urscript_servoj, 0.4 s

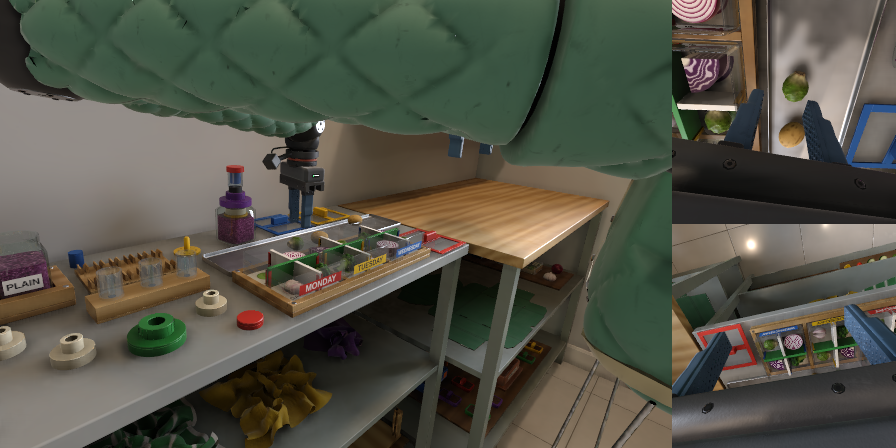R joints 99 38 -78 144 -73 95 -73, 410 -61 1108, 0 0 -100, 0 100 0, 110. L joints 93 33 -101 107 90 -81 -27, 728 48 921, -1 1 -100, 98 -19 -1, 40. Torso joints 646. Base. Camera 112 603 1164, 65 -71 -29, -73 -69 6
servoj([1.7205, 0.6586, -1.3648, 2.5108, -1.2668, 1.6517, -1.2658]) # right
rq_move(0) # right
servoj([1.6289, 0.5797, -1.7576, 1.8658, 1.5672, -1.4136, -0.4777]) # left
rq_move(163) # left
set_torso([0.646])
set_base([0.000, 0.000, 0.0000])

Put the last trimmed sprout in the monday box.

servoj([1.7230, 0.6587, -1.3621, 2.5104, -1.2626, 1.6523, -1.2655]) # right
servoj([1.6070, 0.5616, -1.7603, 1.8291, 1.5498, -1.3972, -0.5097]) # left
